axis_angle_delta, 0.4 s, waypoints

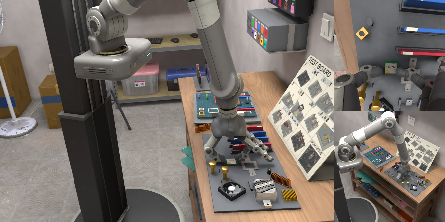R 535 -130 18, 5 2 -100, 94 34 5, 29, tips 0 -27 158, 30 125 157, 0 25 160, -30 125 157. Base. Camera 713 -1104 717, -33 83 -46, 94 34 -7

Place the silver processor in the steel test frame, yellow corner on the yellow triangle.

position: 0.6 0.1 0.2; rotation: -0.75 0.43 -0.50 0.1; gripper: 3.1; thumb: 0.0 -0.1 0.0; index: 0.0 0.0 0.0; middle: 0.0 0.0 0.0; ring: 0.0 0.0 0.0
base: 0.0 0.0 0.0
